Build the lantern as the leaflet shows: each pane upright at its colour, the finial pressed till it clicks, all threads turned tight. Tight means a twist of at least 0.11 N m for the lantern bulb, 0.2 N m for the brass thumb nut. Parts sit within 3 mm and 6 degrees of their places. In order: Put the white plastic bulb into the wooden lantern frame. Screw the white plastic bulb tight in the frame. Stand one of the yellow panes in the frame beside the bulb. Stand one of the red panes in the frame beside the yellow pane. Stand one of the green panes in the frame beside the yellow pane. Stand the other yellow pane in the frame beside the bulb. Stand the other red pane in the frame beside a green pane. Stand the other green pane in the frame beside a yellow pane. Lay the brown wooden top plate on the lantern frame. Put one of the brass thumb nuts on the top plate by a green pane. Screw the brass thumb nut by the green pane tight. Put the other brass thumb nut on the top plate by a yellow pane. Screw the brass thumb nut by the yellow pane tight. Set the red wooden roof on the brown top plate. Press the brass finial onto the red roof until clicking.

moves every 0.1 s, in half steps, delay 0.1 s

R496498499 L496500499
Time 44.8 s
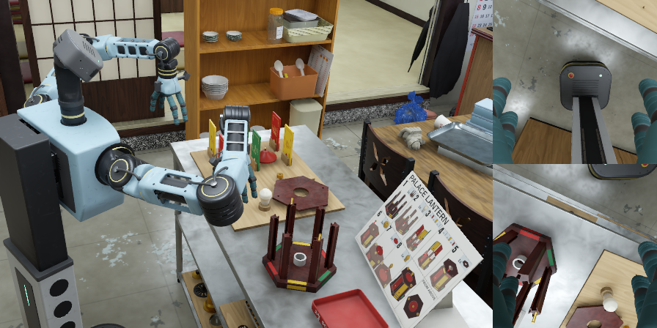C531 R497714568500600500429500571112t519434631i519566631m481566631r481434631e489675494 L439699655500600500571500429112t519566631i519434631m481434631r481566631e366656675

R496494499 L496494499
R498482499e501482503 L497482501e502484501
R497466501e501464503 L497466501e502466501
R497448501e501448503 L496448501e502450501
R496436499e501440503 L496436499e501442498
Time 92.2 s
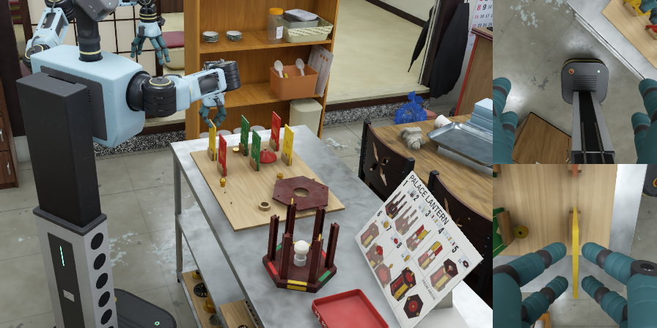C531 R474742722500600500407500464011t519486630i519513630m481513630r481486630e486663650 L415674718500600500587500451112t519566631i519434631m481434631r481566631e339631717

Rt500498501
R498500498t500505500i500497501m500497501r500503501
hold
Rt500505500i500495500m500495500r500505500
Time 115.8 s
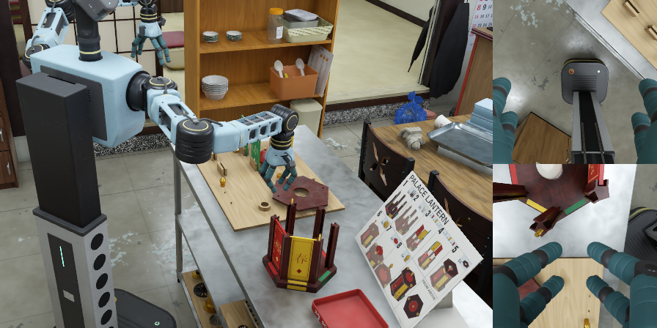C531 R529721587500600499407500464022t519481631i519519631m481519631r481481631e472660536 L416674718500600500587500451112t519566631i519434631m481434631r481566631e340631717

R480498655e597504574
R480498655
R482498655
R480498655
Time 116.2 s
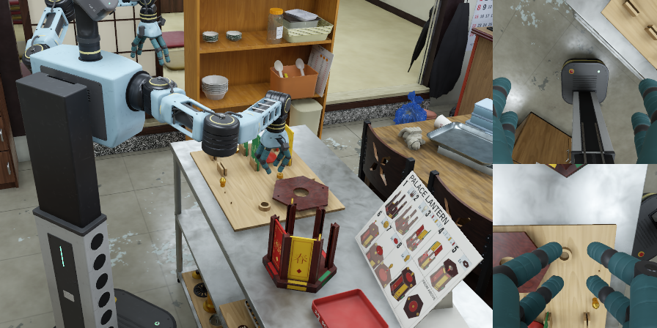C531 R526721613500600499407500464022t519481631i519519631m481519631r481481631e488660547 L415674718500600500587500451112t519566631i519434631m481434631r481566631e340631717

R480500655
R480498655
R480498655
R480498655
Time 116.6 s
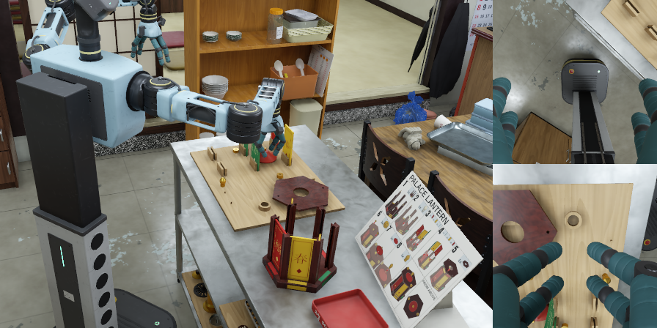C531 R524721639500600499407500464022t519481631i519519631m481519631r481481631e503660566 L415674718500600500587500451112t519566631i519434631m481434631r481566631e340631717

R480498655e539498646
R482498655e524496651
R482498655e510494654
R482498655
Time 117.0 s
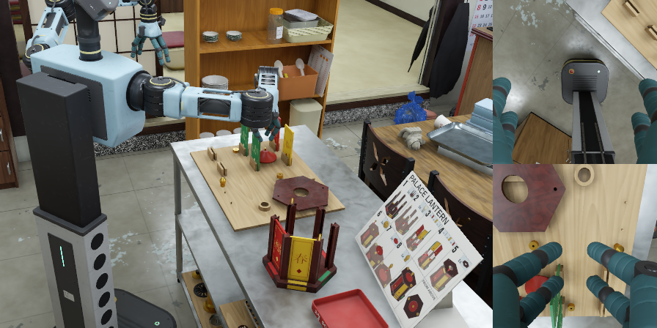C531 R521721665500600499407499464022t519481631i519519631m481519631r481481631e510660590 L415674718500600500587500451112t519566631i519434631m481434631r481566631e340630717

R482500655
R482506651
R483528633
R486552608
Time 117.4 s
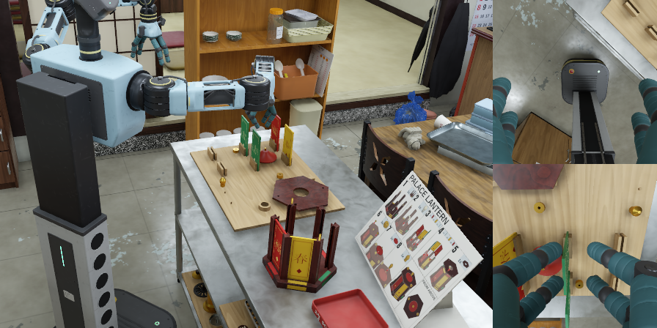C531 R519722691500600499407499464022t519481631i519519631m481519631r481481631e508660616 L415674718500600500587500451112t519566631i519434631m481434631r481566631e339630717

R491566570
R497566536
R500546512
hold
